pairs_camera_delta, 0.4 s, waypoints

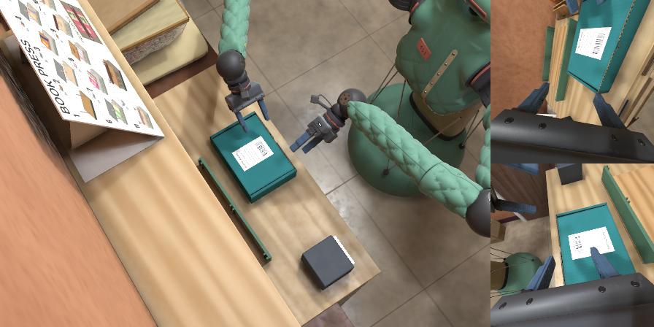R 34 -130 1801, 37 80 48, -84 51 -19, 67. L 170 -47 1741, -69 62 36, 48 3 88, 84. Base. Camera 1776, -2 -36 -93

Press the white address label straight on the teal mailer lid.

R: position x=-18 y=-64 z=-4 rotation rx=-0.1 ry=+0.0 rz=-0.5 grip=+20 | L: position x=-1 y=+0 z=+1 rotation rx=+0.2 ry=+0.2 rz=-0.2 | base forward=+0 left=+0 turn_left=+0.0
